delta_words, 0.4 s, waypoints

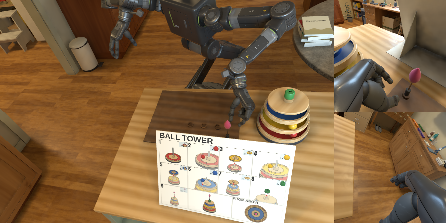R -326 624 1020, 0 100 0, -75 0 -66, 96, tips 15 -12 123, 21 106 124, 4 106 125, -13 107 122, -28 104 102. L 135 800 636, -47 77 -43, -68 1 74, 16, tips 15 -25 125, 15 -68 125, 6 -44 74, -10 -40 66, -22 -39 60. Base. Camera 885, -14 73 67, 98 19 0

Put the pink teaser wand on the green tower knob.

R away 1 L left 7 down 14 near 6 tipaway 0 close 6t501494499i501504499m500499500r500500499l501500499 B500500500
